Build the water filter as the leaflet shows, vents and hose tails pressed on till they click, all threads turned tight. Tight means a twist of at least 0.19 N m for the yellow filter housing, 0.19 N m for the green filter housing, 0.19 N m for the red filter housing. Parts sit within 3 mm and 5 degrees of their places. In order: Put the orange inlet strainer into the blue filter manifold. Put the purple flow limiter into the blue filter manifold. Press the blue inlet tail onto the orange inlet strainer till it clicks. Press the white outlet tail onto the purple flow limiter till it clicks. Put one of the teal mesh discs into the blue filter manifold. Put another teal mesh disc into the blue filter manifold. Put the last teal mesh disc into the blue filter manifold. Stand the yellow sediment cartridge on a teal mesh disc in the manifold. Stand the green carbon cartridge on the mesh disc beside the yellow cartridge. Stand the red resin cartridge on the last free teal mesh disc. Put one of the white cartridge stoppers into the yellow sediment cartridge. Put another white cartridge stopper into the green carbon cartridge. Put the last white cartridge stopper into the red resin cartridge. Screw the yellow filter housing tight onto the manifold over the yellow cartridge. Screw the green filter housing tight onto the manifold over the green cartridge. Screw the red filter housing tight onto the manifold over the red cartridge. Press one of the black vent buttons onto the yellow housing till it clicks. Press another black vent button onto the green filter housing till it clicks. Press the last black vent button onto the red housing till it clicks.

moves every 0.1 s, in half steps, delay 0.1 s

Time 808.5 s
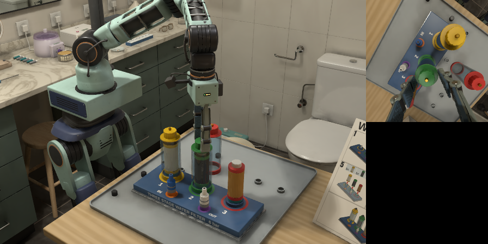C528 R510649508499600500469499595057e495572593

R500498500500392500500e482474495
R500500500500394500500
R500500500500394500500
R500500500500394500500e480474491
R500500500500392500500
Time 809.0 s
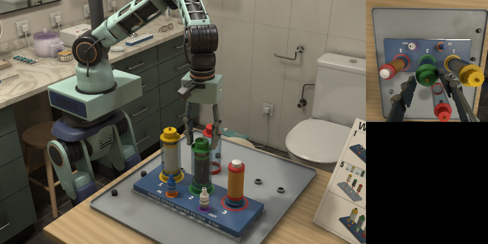C528 R510649508500600500403500525057e490565591

R500500500500394500500
R500500500500392500500e478478488
R500498500500394500500
R501500501500394500500
R500500500500392500500e476482487
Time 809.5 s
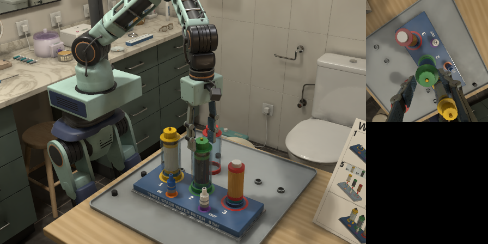C528 R510649508500600501427500432057e484558588

R499500499500394500500
R501498499500394500500
R500500500500394500500e479484487
R499500501500394500500
R499500501500394500500
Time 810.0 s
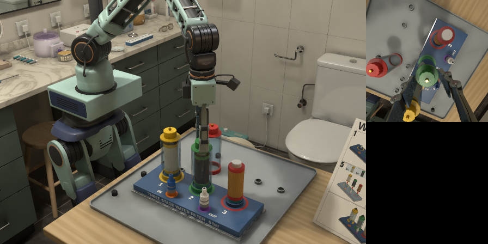C528 R510649508500600501518501402057e477553584

R500498500500394500500
R500500500500394500500e482490487
R501500499500400500472
R500502500500436500500
R500502500500484500500
